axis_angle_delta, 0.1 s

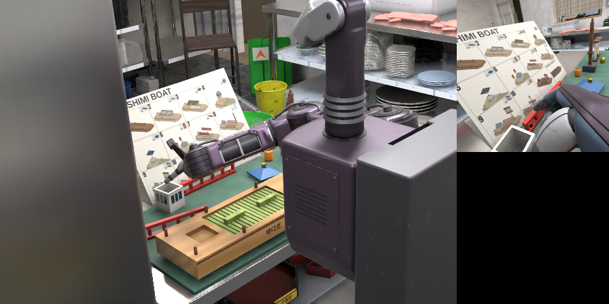R 683 -110 950, 74 23 -63, 30 -95 0, 51, tips 13 -4 105, 12 83 106, 5 36 63, -8 34 56, -18 32 50. Base. Camera -531 721 1673, 70 -58 -42, -66 -75 -7

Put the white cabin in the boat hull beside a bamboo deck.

position: 2.2 0.3 -1.1; rotation: 0.08 -0.32 -0.94 8.0; gripper: 5.1; thumb: 0.0 0.0 0.0; middle: 0.0 0.0 0.0; ring: 0.0 0.0 0.0; little: 0.0 0.0 0.0
